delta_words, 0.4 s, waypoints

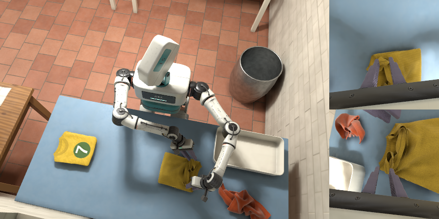R 178 1462 326, 47 81 -36, -84 53 9, 30. L 162 1459 157, -36 93 -2, -92 -35 20, 30. Base. Camera 1536, 1 91 41, 100 -1 0

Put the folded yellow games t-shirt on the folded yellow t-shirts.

R left 124 up 9 away 24 tipaway 7 cw 3 tipleft 18 L left 143 up 7 away 38 tipright 19
